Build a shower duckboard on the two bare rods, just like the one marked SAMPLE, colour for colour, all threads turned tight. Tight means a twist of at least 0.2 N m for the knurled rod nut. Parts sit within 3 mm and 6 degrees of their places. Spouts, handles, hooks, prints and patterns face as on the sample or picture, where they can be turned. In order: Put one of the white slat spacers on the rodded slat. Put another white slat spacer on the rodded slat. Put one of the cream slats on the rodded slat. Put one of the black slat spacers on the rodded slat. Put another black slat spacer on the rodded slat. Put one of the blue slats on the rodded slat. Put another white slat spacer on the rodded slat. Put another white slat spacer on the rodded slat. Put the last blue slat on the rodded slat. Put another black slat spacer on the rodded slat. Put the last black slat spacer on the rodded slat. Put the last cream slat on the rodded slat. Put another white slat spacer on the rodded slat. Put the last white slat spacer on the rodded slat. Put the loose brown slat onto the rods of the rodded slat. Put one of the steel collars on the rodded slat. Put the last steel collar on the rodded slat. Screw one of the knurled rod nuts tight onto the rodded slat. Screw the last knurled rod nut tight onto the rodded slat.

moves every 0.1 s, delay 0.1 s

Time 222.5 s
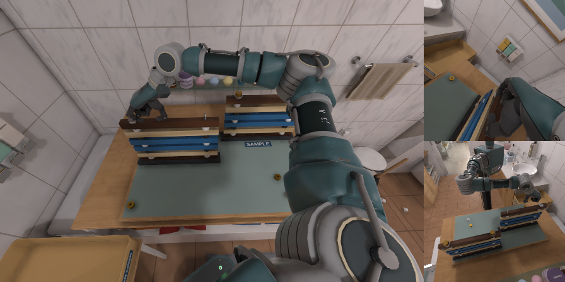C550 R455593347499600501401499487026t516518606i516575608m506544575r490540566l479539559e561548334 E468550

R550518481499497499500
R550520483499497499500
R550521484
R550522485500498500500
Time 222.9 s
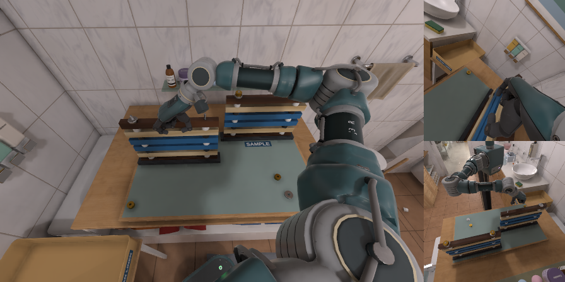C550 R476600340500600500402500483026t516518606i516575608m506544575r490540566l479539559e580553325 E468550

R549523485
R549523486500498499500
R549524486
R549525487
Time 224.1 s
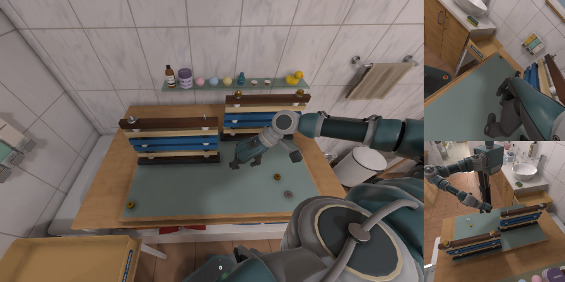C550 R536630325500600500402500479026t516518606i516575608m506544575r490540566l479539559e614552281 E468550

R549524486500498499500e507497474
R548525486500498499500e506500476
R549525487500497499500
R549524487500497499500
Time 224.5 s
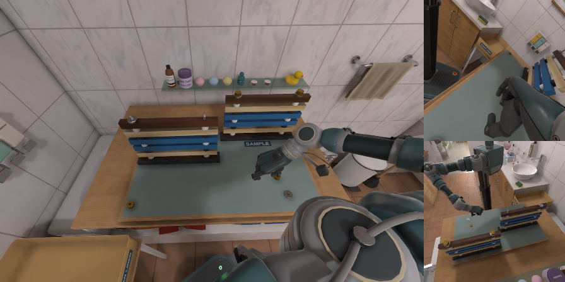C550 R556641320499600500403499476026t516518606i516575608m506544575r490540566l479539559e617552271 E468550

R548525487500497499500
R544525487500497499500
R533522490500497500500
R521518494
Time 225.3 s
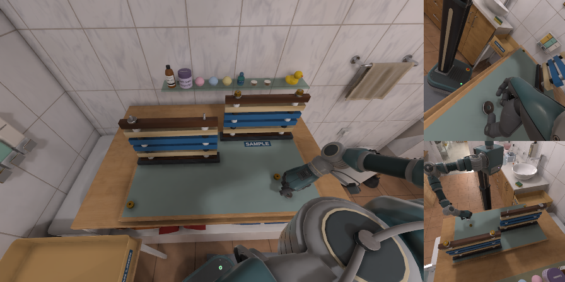C550 R579655314500600500404500471026t516518606i516575608m506544575r490540566l479539559e618553267 E468550

hold
hold
R499500501
hold
hold
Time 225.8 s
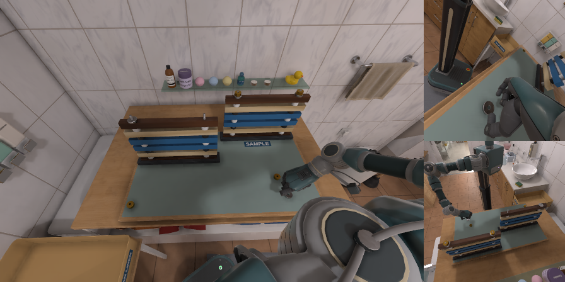C550 R579655315500600500404500471026t516518606i516575608m506544575r490540566l479539559e618553267 E468550

hold
R498510500
R498520500
R498523501
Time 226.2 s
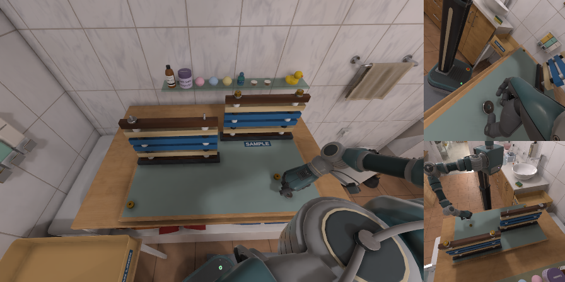C550 R578658315500600500404500472026t516518606i516575608m506544574r490540566l479539559e617555270 E468550

R498517501
R498509499
hold
hold
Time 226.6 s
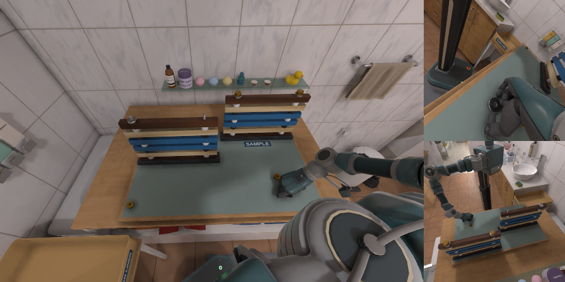C550 R578664315500600500404500471025t516518606i516575607m506544574r490540566l479539559e616556273 E468550

Ri500501501
R500500499t500502500i500498501
Rt501504500i501496501
hold
Rt501503500i501495500
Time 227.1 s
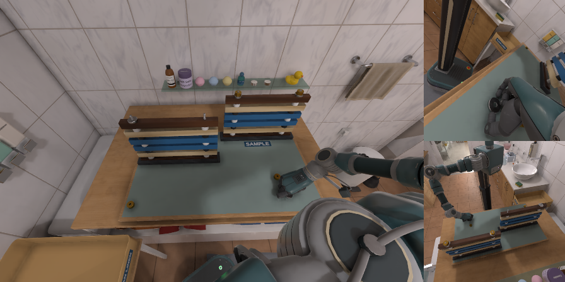C550 R578664315500600500404500472021t517522606i517571607m506544574r490540566l479539559e617556273 E468550

Ri500496500
Ri500496500
Rt500503500i500496501
Rt499500500i500500501
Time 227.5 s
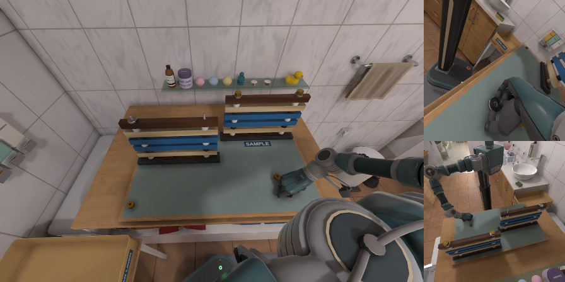C550 R578664315500600500404500471017t517523606i517568607m506544574r490540566l479539559e616556273 E468550

Rt500502499i500498499m500500497r500501498l500501498
Rt500503499r500500497l501500497
Rt501504499i501496499m500500497r500500497l501500497
Rm500500497r500500497l501501498
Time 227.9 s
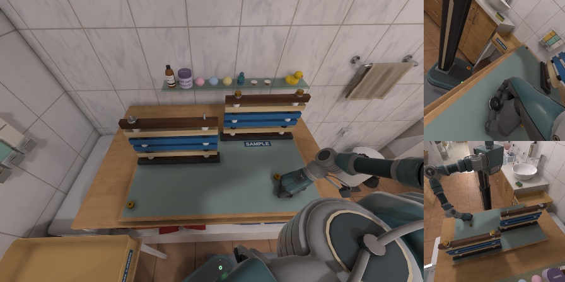C550 R578664315500600500404500471016t517525606i517568607m506544571r490540563l479539557e616556273 E468550

Rm500500497r500500497l500500498
Rt500503499m500500497r500500497l500500498
Ri500496499m500500497r500500497l500500498
R499498499
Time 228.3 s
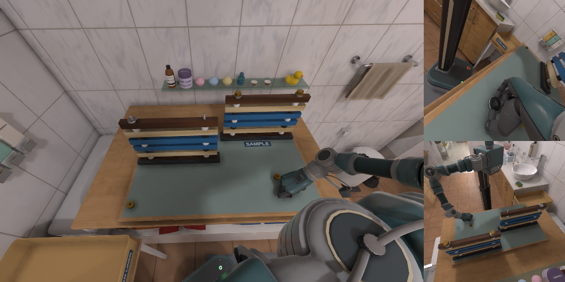C550 R578664315500600500404500471016t517525606i518568607m506544567r490540560l479539554e616556273 E468550

R496489501m500500497r500501498l500501499
R492477504500502500500
R483467508500504500500
R475463512500505500500m500501499r500502499l500501499
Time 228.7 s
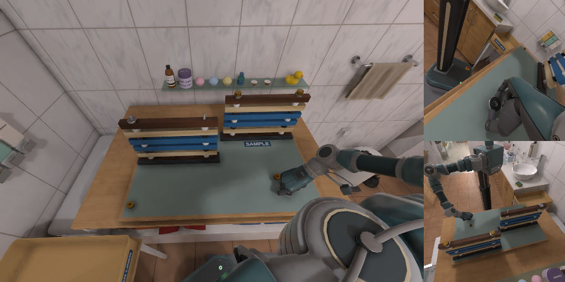C550 R575656317500600500403500474016t517525607i517568607m506544565r490541558l478540553e617554270 E468550

R468461517500506500500
R464462521500507500500
R461464523500508501500
R460465523500508501500
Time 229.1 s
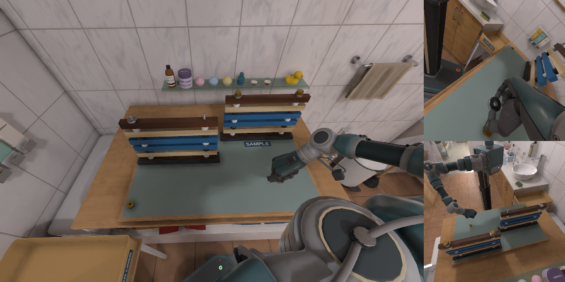C550 R562641325500600500401500483016t517525607i517568607m506545564r490543557l478541552e617551271 E468550

R460465522500509500500
R460464522500509500500
R460464522500510501500e495504518
R460464521500510501500e496505517
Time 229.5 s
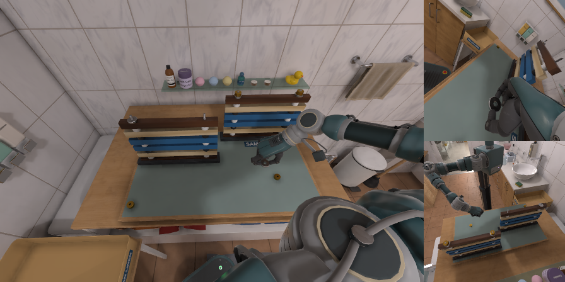C550 R546627334500600500400500495016t517525607i517568607m506545564r490543557l478541552e615551277 E468550

R461464521501511501500
R461463521501511500500
R461463520500511500500
R461463520500511501500
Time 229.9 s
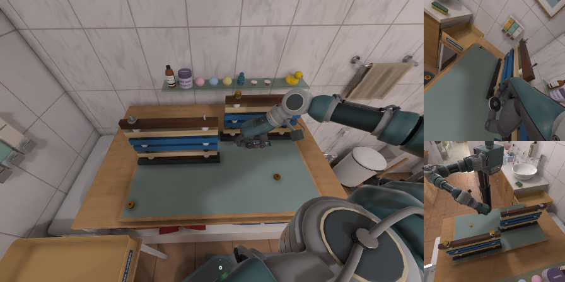C550 R531612343500600500401500510016t517525607i517568607m506545564r490543557l478541552e612552287 E468550

R461463520500512501500
R461463520500512500500
R461463520500511500500
R460465520500511501500
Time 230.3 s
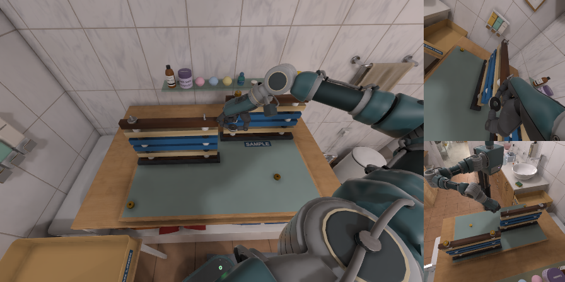C550 R515597351500600500403500526016t517525607i517568607m506545564r490543557l478541552e605553301 E468550

R459468521500510501500
R460473520500509500500
R463483518501507500500
R469493514501504500500
